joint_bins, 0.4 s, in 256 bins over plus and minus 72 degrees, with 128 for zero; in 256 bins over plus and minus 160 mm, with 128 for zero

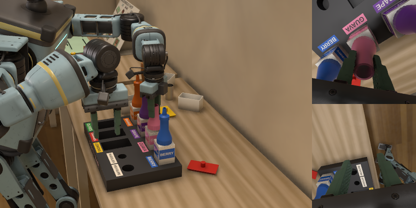R joints 103 85 -65 119 -80 108 106, 349 -433 292, 0 0 -100, -94 -35 0, 45. L joints 109 -3 -93 76 91 -88 51, 462 -89 177, 1 0 -100, 45 89 0, 28. Torso joints 471. Base. Camera 509 -1392 829, -3 90 -43, 100 3 -1

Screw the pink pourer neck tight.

128 128 128 128 128 128 128 105 127 128 129 128 127 127 45 53 128 128 128 128
